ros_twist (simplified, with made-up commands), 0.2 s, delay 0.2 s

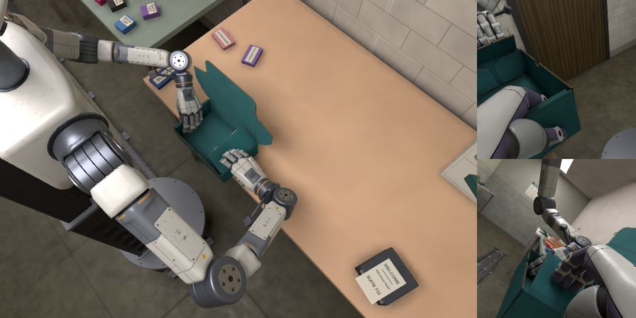R 325 -253 890, -3 66 -75, -4 75 66, 54, tips 15 12 124, 21 81 125, 4 81 125, -12 83 122, -27 84 109. L 319 13 827, -43 -9 -90, 21 96 -19, 3, tips 19 -55 122, 21 -75 125, 4 -71 125, -13 -66 121, -27 -68 109. Camera 140 -618 1933, 20 33 -92, 75 -66 -7

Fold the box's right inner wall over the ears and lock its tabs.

right_twist: {linear: {x: 0.016, y: 0.010, z: -0.070}, angular: {x: -0.91, y: -0.06, z: 0.02}}
right_gripper: {position: 0.056}
right_thumb: {thumb_x: 0.000, thumb_y: 0.000, thumb_z: 0.000}
right_index: {index_x: 0.000, index_y: -0.006, index_z: 0.000}
right_middle: {middle_x: 0.000, middle_y: 0.000, middle_z: 0.000}
right_ring: {ring_x: 0.000, ring_y: 0.000, ring_z: 0.000}
right_little: {little_x: 0.000, little_y: 0.000, little_z: 0.000}
left_twist: {linear: {x: 0.000, y: 0.000, z: 0.000}, angular: {x: 0.00, y: 0.00, z: 0.00}}
left_gripper: {position: 0.000}
left_thumb: {thumb_x: 0.000, thumb_y: 0.000, thumb_z: 0.000}
left_index: {index_x: 0.000, index_y: 0.000, index_z: 0.000}
left_middle: {middle_x: 0.000, middle_y: 0.000, middle_z: 0.000}
left_ring: {ring_x: 0.000, ring_y: 0.000, ring_z: 0.000}
left_little: {little_x: 0.000, little_y: 0.000, little_z: 0.000}
